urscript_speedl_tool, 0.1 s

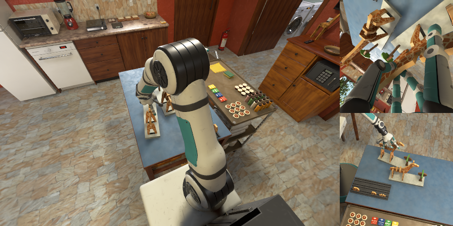R -140 665 654, -5 82 57, -99 1 -10, 7, tips 0 -12 146, 100 -33 140, 6 9 146, -6 9 146, -90 -29 145. Base. Camera 929, 0 78 63, 100 0 0

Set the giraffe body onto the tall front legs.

speedl(in_tool([0.012, 0.027, 0.018, -0.05, -0.03, -0.12]), a=5)
rq_move(221)
set_thumb([0.000, 0.000, 0.000])
set_index([0.000, 0.000, 0.000])
set_middle([0.011, -0.007, 0.000])
set_ring([0.000, 0.000, 0.000])
set_little([0.000, 0.000, 0.000])
set_base([0.000, 0.000, 0.00])
